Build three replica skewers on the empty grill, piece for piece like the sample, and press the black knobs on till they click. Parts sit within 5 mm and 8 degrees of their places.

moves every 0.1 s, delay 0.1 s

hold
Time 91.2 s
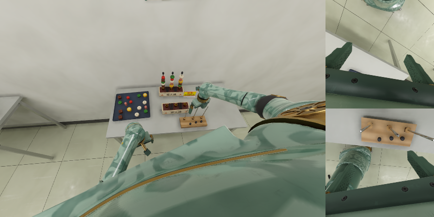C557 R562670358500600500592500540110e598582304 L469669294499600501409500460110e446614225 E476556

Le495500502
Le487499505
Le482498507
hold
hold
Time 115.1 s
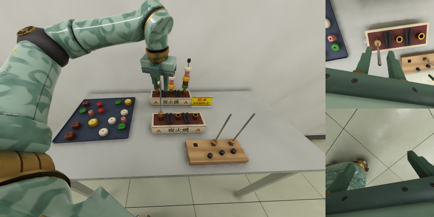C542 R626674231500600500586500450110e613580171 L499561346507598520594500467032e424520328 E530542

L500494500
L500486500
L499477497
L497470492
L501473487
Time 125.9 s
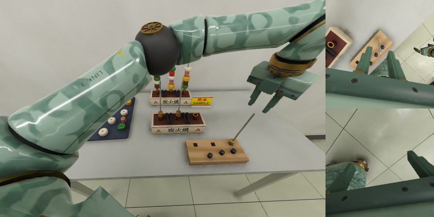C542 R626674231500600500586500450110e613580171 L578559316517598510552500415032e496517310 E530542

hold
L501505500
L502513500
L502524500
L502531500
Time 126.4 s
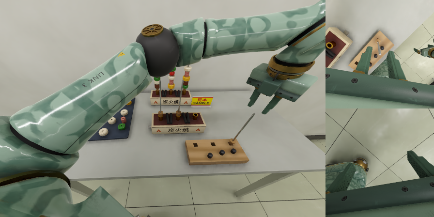C542 R626674231500600500586500450110e614580171 L578561316518598511553500415032e497518311 E530542

L500528500
L500519499
L499509499
hold
hold
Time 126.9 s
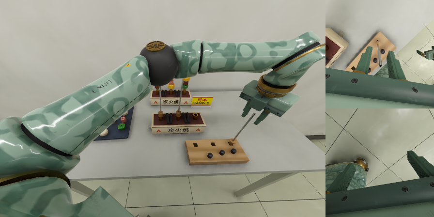C542 R626674231500600500586500450110e613580170 L579573315518598510553500415032e497525313 E530542

hold
L500499500500500500468
hold
hold
hold
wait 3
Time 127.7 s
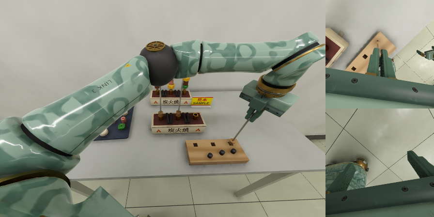C542 R626674231500600500586500450110e613580170 L579573316518598510553500415005e497525313 E530542

hold
L499495499
L499486499
L499478500
L498473501500499500500
L490472507500496500500
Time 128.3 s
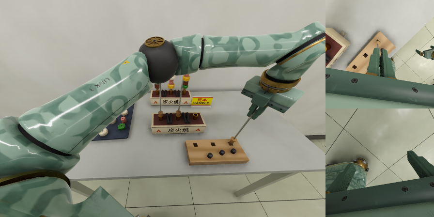C542 R626674231500600500586500450110e613580170 L579568316518598511553500415005e497522312 E530542

L478473516501492500500e483487510
L467476525500487500500
L461479529500484500500
L458481531500482501500
L456485532500481501500
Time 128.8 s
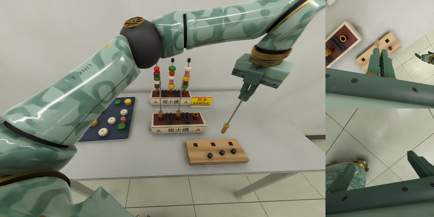C542 R626673231500600500586500450110e614580170 L567555325516598514567500425005e486514317 E530542

L456488533500482501500
L456491533500484501500
L462494529500487501500
L473498521500491500500
L485500512500495500500
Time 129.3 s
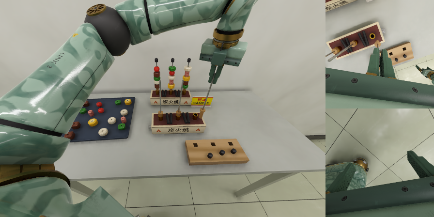C542 R626673231500600500586500450110e614580170 L545549342511598518586500449005e468511324 E530542

L494500505
hold
hold
hold
hold
L503500504
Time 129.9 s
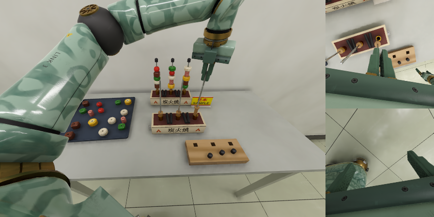C542 R626673231500600500586500450110e614580170 L541549345510598518588500452005e465511325 E530542

L505501508
L506503508
L504504506
L502504503
L500504501
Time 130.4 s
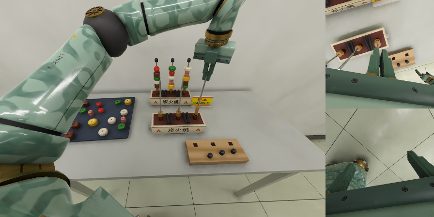C542 R626673231500600500586500450110e614580170 L543551348510598518588500452005e468512325 E530542

L500506500
L499508499
hold
hold
L500508501
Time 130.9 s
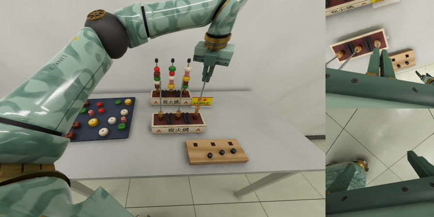C542 R626674231500600500586500450110e614580171 L543552349510598519588500452005e468513326 E530542

hold
L500507500
L500503501
L500498500
L498494498
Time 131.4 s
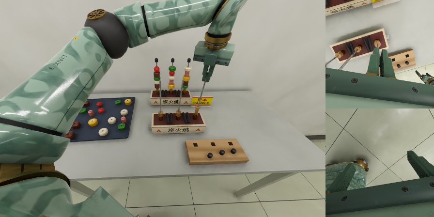C542 R626674231500600500586500450110e614580170 L543552349510598518588500452005e468512325 E530542

L497491494
L496492492
L496497493
L497499496
hold
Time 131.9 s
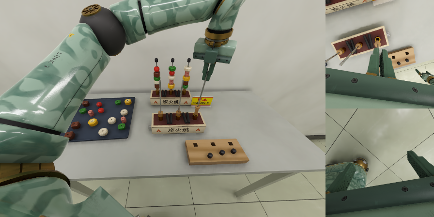C542 R626673231500600500586500450110e614580170 L542550346510598518588500452005e466511325 E530542

hold
hold
L502501503
L504501507
L504502507
L502503504
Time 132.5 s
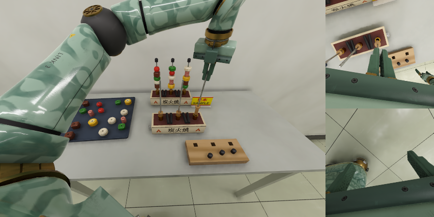C542 R626673231500600500586500450110e614580170 L543550347510598518588500452005e467511325 E530542

L501504502
L500505500
L500507499
L499508499
L499508500
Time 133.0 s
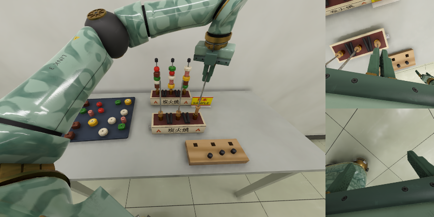C542 R626673231500600500586500450110e614580170 L543552349510598518588500452005e468512325 E530542

hold
hold
L500503501
L500498500
L499494498
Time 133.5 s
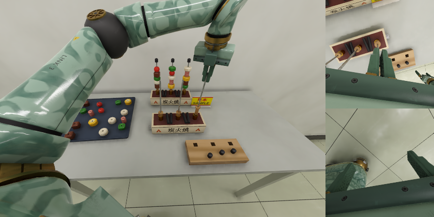C542 R626674231500600500586500450110e614580171 L543552349510598519588500452005e468513326 E530542

L497491495
L495492492
L495497493
L497499496
L499499498
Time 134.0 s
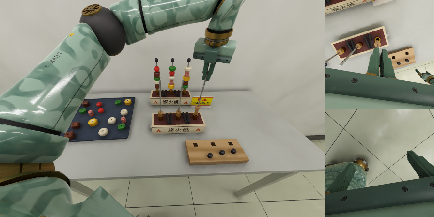C542 R626673231500600500586500450110e614580170 L542550346510598518588500452005e466511325 E530542

hold
hold
L502500504
L504501507
L505503507
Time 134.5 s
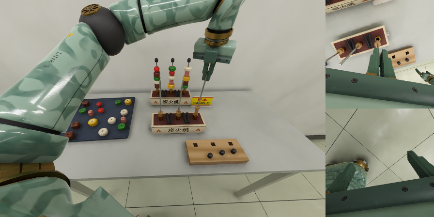C542 R626673231500600500586500450110e614580170 L542549346510598518588500452005e467511325 E530542

L503504504
L501504502
L500504500
L500507500
L499508499
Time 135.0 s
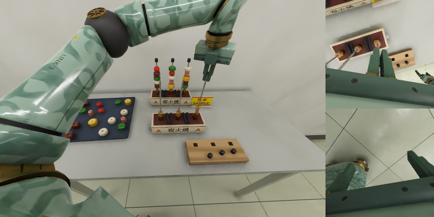C542 R626673231500600500586500450110e614580170 L544552349510598518588500452005e468512325 E530542

L499507500
hold
hold
L500508500
hold
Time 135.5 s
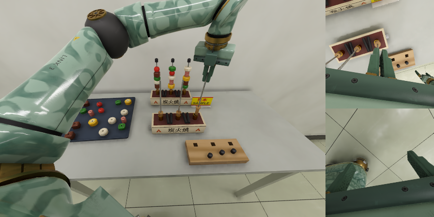C542 R626674231500600500586500450110e614580171 L544552349510598519588500452005e468513326 E530542

L500507501
L500503501
L500498500
L499494498
L497491495
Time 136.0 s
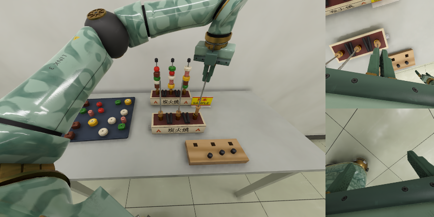C542 R626673231500600500586500450110e613580170 L543552349510598518588500452005e468512325 E530542

L496493492
L496497492
L497499495
hold
hold
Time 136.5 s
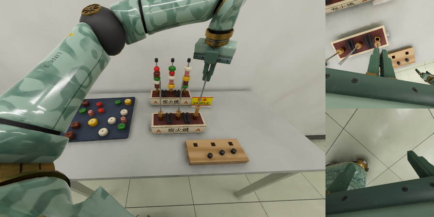C542 R626673231500600500586500450110e614580170 L542550346510598518588500452005e466511325 E530542

hold
L501500504
L502501508
L502503508
L501504505
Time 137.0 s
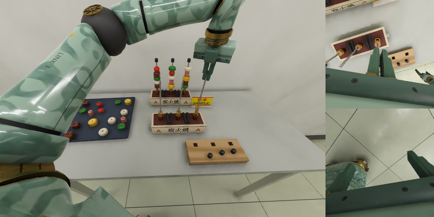C542 R626673231500600500586500450110e614580170 L543550348510598518588500452005e467511325 E530542

L500504502
L500504500
L500506500
L499508500
L499507500
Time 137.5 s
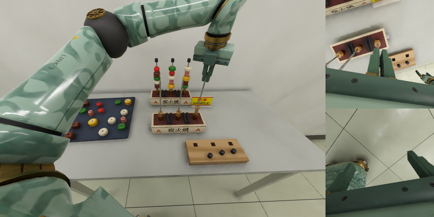C542 R626673231500600500586500450110e614580171 L543552349510598518588500452005e468512325 E530542

hold
hold
L500503500
L500498500
L498494498
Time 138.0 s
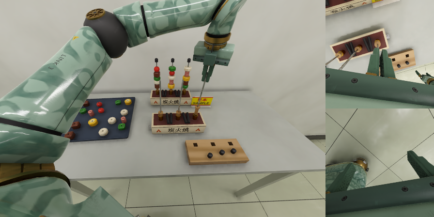C542 R626674231500600500586500450110e614580171 L543552349510598518588500452005e467512325 E530542

L497490495
L496492492
L496497492
hold
hold
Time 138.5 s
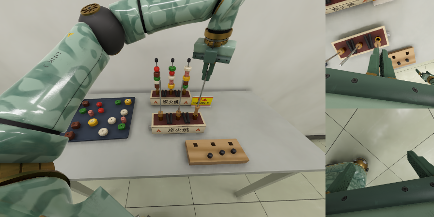C542 R626673231500600500586500450110e614580170 L541550346510598518588500452005e466510325 E530542

hold
hold
L502500503
L504501506
L504503506
L502504503
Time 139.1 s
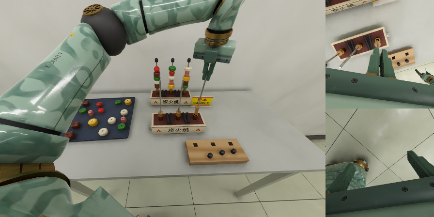C542 R626673231500600500586500450110e614580170 L543550348510598518588500452005e467511325 E530542

L500504501
L499504500
L500506500
L500508499
L500506499
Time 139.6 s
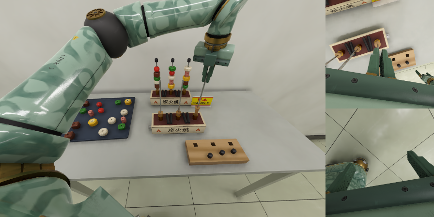C542 R626673231500600500586500450110e614580170 L543553348510598518588500452005e467512325 E530542

hold
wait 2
L499505500
L499510500
L499512500
L499509499
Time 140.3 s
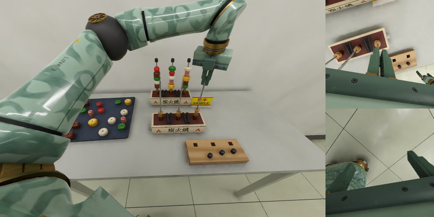C542 R626673231500600500586500450110e614580170 L543556348510598518588500452005e467514326 E530542

L500504499
hold
hold
L499500500
L499500500500500500540
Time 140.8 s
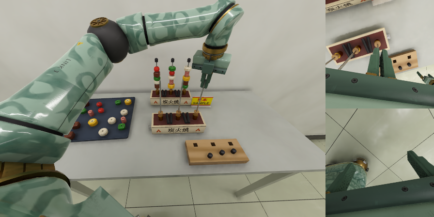C542 R626673231500600500586500450110e614580170 L543559348510598518588500452005e467516327 E530542

L499500499500500500540
L500499499500500500540
L500499500500500500511
hold
hold
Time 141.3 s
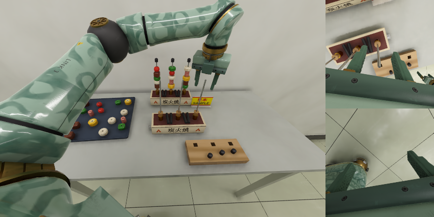C542 R626673231500600500586500450110e614580170 L543559348510598518588500452052e467516327 E530542

L499498499
L499490499
L499480498
L497471494
L492468489500499500500
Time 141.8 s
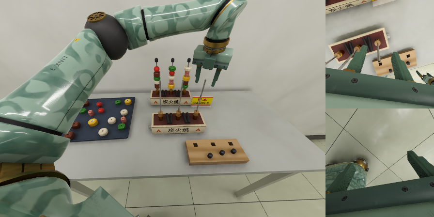C542 R626673231500600500586500450110e614580170 L543553348510598518588500452052e467513326 E530542

L481473485501498500500e484487499
L469482484501496500500
L457494486501495500500
L448502488501494500500
L443509490501493500500
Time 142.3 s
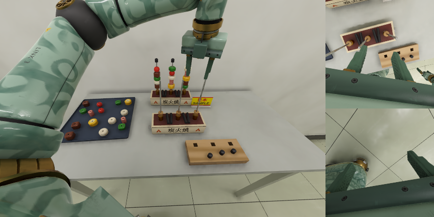C542 R626674231500600500586500450110e613580171 L528544341509597521591501458052e455508326 E530542

L443512492501492501500
L443515494502492501500
L444517496502491501500
L444519497501491501500
L445519498501491501500
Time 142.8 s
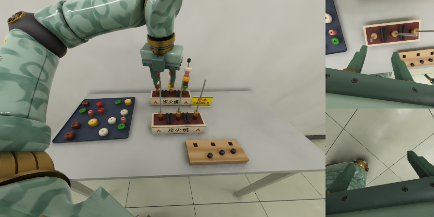C542 R626674231500600500586500450110e614580171 L499552338506597525596501472052e427513327 E530542

L445520499502490500500
L444521499502490500500
L445522500502490501500
L446522500502490501500
L446523501503490501500
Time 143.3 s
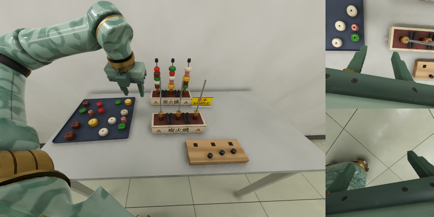C542 R626674231500600500586500450110e614580170 L470563338502596530599502488052e401524318 E530542

L446523501503489501500
L447523502502489500500
L447524502502490500500
L446525503502490501500
L447524503502491501500e476531454
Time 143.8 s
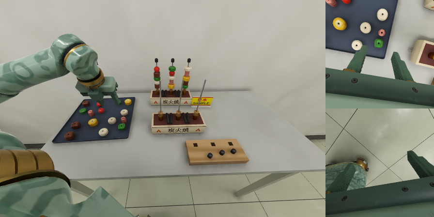C542 R626674231500600500586500450110e614580170 L442575340496594534600501507052e380541299 E530542

L447524503502491501500e480529453
L448524504503491501500e486527454
L447524504503491501500e490518456
L447524504503491500500e492509457
L446525504502491500500e493503459
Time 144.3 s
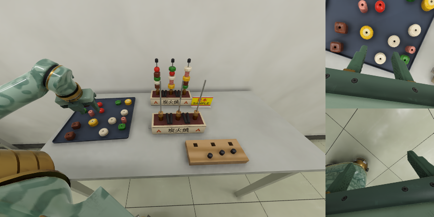C542 R626674231500600500586500450110e614580171 L415588342490593536597501523052e371554275 E530542

L447523505502492500500
L446523505502493501500
L449522504502494501500
L460516503502496501500e502508485
L472510502501497501500e502509491
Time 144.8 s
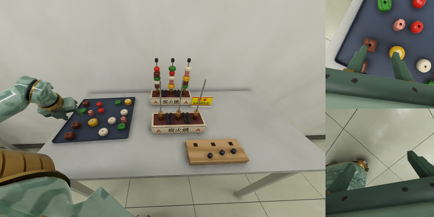C542 R626673231500600500586500450110e614580170 L388599344486592537593500536052e369557258 E530542

L486504501e501504497
hold
L499500500
hold
hold
hold
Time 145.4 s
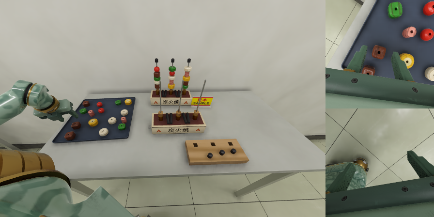C542 R626674231500600500586500450110e614580171 L383602345484591537593501537052e369560256 E530542

L500505501500501500500
L500511502500503499500
L499520502500505499500
L499527501501506500500
L499524500e501503497
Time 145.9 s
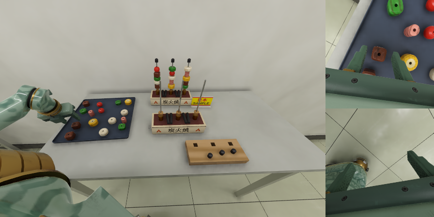C542 R626674231500600500586500450110e614580171 L383608346487592538595500532052e370561255 E530542

L500515499e499496499
L501507499e499496500
Le500500499
hold
L499500500
